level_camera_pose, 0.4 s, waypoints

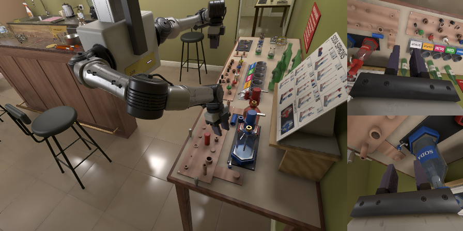R 146 585 573, 24 95 -21, 80 -7 60, 35. L 182 386 1016, 0 100 0, 41 0 91, 23. Base. Camera 751, -7 65 76, 99 10 0
R537646393524595479580493560035 L546597504500600500541500591023 B500500500

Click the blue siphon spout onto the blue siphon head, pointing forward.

R544672374526594476583491556035
